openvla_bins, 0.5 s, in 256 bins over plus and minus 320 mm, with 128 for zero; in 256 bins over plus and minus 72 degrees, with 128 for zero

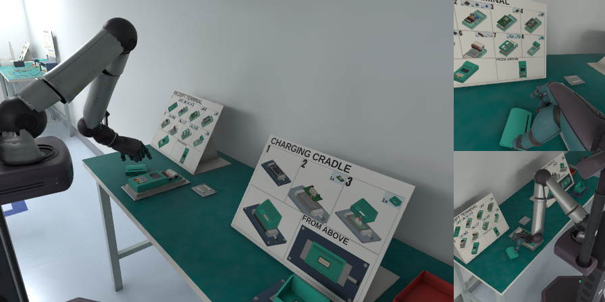R -359 27 1311, 2 63 77, 100 -6 2, 62, tips 15 -5 124, 15 99 125, 6 44 74, -10 40 66, -22 39 60. Base. Camera 583, 0 -93 -37

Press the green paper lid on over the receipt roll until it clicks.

126 132 132 129 120 127 163 128 128 128 128 128 128 128 128 128 128 128 128 128 128 128 128 128 128
